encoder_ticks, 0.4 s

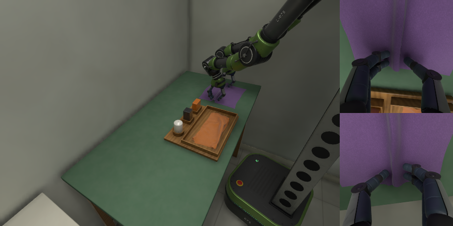R joints -9 30 35 -2 -101 -3, 531 -154 799, 5 1 -100, 97 22 6, 30, tips 0 -25 146, 12 22 147, -12 22 146. L joints -20 23 46 19 -100 31, 487 43 799, 6 1 -100, -97 -23 -6, 30, tips 0 25 146, 12 -22 147, -12 -22 146. Torso joints 771. Base. Camera -51 936 1467, 59 -52 -61, -69 -72 -5
1945,2387,2445,2021,895,2010,30,0,-25,146,12,22,147,-12,22,146,1824,2310,2574,2266,906,2400,30,0,25,146,12,-22,147,-12,-22,146,771,0,0,2048

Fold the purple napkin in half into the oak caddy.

1945,2390,2439,2022,905,2010,26,0,-20,145,12,23,147,-12,23,146,1824,2311,2573,2262,912,2400,24,0,19,145,12,-22,147,-12,-22,147,771,0,0,2048
